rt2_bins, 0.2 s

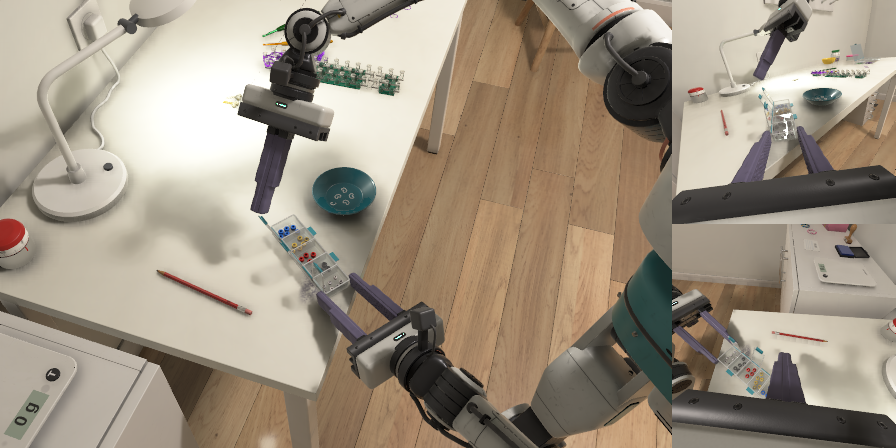R 437 -513 846, 52 42 -74, 62 -78 0, 0. L 374 -372 757, 13 -95 -30, -99 -14 0, 48. Camera 609 98 1578, -27 -56 -78, -90 44 0

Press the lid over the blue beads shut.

0 136 129 119 128 128 128 254 128 128 128 128 128 128 175
